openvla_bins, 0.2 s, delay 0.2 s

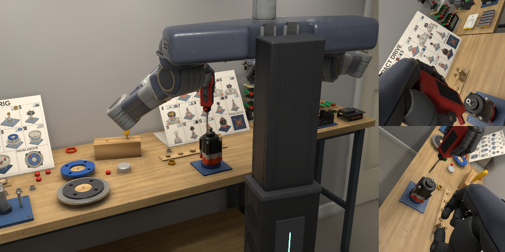R 267 -161 1636, 3 94 34, -94 15 -31, 7, tips 18 31 106, 18 63 108, 6 44 74, -10 40 66, -21 39 59. L 66 -110 1520, 5 91 41, -28 41 -87, 35, tips 16 -20 124, 22 -70 125, 4 -70 125, -12 -67 121, -28 -66 109. Base. Camera 743, -2 -93 -36

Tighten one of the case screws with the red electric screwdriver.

128 128 128 128 128 128 19 128 128 128 128 128 128 128 128 128 128 128 128 128 128 128 128 129 128 127 130 129 55 128 128 128 128 128 128 128 128 128 128 128 128 128 128 128 128 128 128
